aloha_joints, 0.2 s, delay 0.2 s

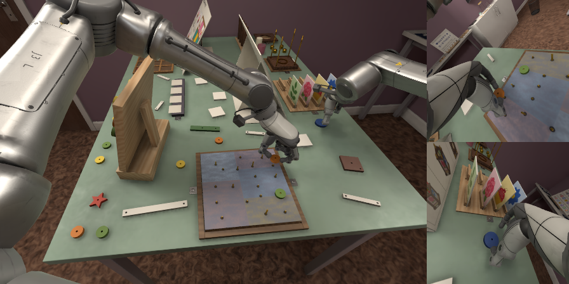R joints 79 51 -79 66 -117 58 -123, 801 -261 33, 0 0 -100, 97 -26 0, 33, tips 14 17 124, 16 85 126, 7 47 80, -11 44 71. L joints 102 36 -101 106 121 -29 -32, 541 -79 53, 0 0 -100, 21 98 0, 12, tips 17 -32 122, 18 -72 123, 7 -48 70, -11 -46 62. Torso joints 615. Base. Head 12 46. Camera 135 16 515, 68 15 -72, 21 -98 0
[1.777, 0.632, -1.758, 1.852, 2.115, -0.514, -0.564, 0.11, 0.017, -0.032, 0.122, 0.018, -0.072, 0.123, 0.007, -0.048, 0.070, -0.011, -0.046, 0.062, 1.371, 0.893, -1.371, 1.157, -2.035, 1.004, -2.155, 0.31, 0.014, 0.017, 0.124, 0.016, 0.085, 0.126, 0.007, 0.047, 0.080, -0.011, 0.044, 0.071, 0.615, 0.000, 0.000, 0.000, 0.217, 0.801]

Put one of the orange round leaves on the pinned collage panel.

[1.771, 0.631, -1.763, 1.854, 2.108, -0.508, -0.565, 0.00, 0.017, -0.036, 0.121, 0.019, -0.067, 0.122, 0.007, -0.048, 0.070, -0.011, -0.046, 0.062, 1.371, 0.893, -1.370, 1.157, -2.035, 1.004, -2.156, 0.31, 0.014, 0.017, 0.124, 0.016, 0.085, 0.125, 0.007, 0.047, 0.079, -0.011, 0.044, 0.071, 0.615, 0.000, 0.000, 0.000, 0.217, 0.801]
